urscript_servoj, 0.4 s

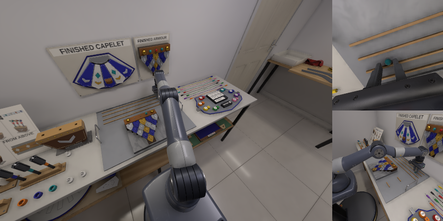R joints 18 77 16 2 81 -16, 733 -208 43, 10 0 -99, 3 100 1, 29. Torso joints 468. Base. Camera 13 114 675, 61 -33 -72, -48 -88 0
servoj([0.3104, 1.3421, 0.2859, 0.0351, 1.4146, -0.2791])
rq_move(188)
set_torso([0.468])
set_base([0.000, 0.000, 0.0000])

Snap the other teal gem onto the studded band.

servoj([0.3095, 1.3583, 0.3030, 0.0352, 1.3821, -0.2788])
